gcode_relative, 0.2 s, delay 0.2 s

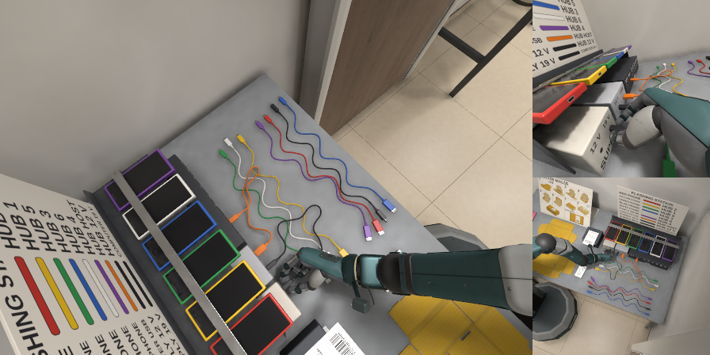R 488 519 39, -2 82 -58, 100 -3 -7, 5, tips 14 34 124, 16 62 126, 7 45 63. Base. Camera 524 511 719, 27 -16 -95, -63 -77 -5

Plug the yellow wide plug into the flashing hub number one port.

G91 G1 X-0.5 Y-10.7 Z18.5 A-0.2 B-0.3 C-0.6 S12.3
M100 (thumb) 0.5 -2.9 0.0
M100 (index) -0.5 2.4 0.0
M100 (middle) 0.0 -2.5 4.2
